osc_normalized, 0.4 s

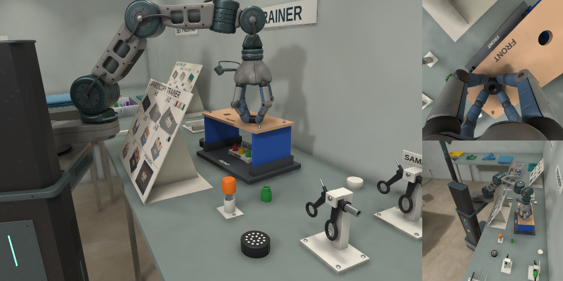R -5 -622 170, 0 0 -100, 44 -90 0, 32, tips 0 -25 157, 25 0 157, 0 26 157, -25 0 157. Base. Camera -896 -432 390, 95 -7 -30, -9 -100 -5

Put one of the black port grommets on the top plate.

[0.002, -0.002, -0.002, 0.000, 0.000, 0.000, 0.76, 0.000, -0.098, 0.043, 0.157, 0.000, 0.073, 0.000, 0.143, 0.069, -0.157, 0.000, 0.073, 0.000, 0.000, 0.000]
